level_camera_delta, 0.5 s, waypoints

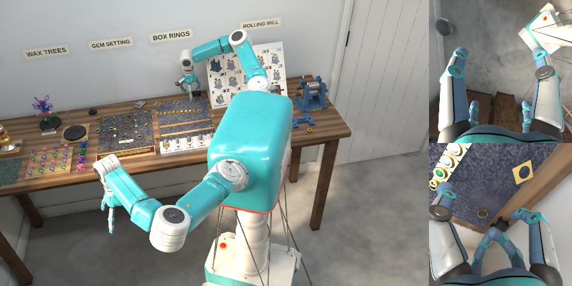R -190 1186 1761, -1 99 17, -7 -17 98, 61, tips 0 -88 113, 30 0 123, 0 -14 95, -30 0 123. L -360 1025 805, -1 100 0, 31 0 95, 126, tips 0 73 123, 73 0 123, 0 -73 123, -73 0 123. Base. Camera 1252, -3 67 74, 100 5 0

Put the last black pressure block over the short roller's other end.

R509507512500500500506t500488491i500500500m500497484r500500500 L500500500 B500500500
